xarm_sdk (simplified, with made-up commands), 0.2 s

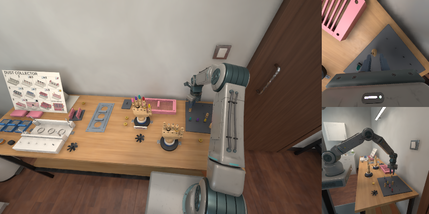R 669 1 70, 0 0 -100, 75 -66 0, 25. Base. Camera 2 158 784, 66 7 -75, 10 -99 0
arm.set_servo_cartesian([669.2, 1.2, 70.4, -180.0, -0.1, 48.5])
arm.set_gripper_position(191)
base.move(0.0, 0.0, 0.0)

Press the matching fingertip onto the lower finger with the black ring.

arm.set_servo_cartesian([669.2, 1.2, 66.4, -180.0, -0.1, 48.0])
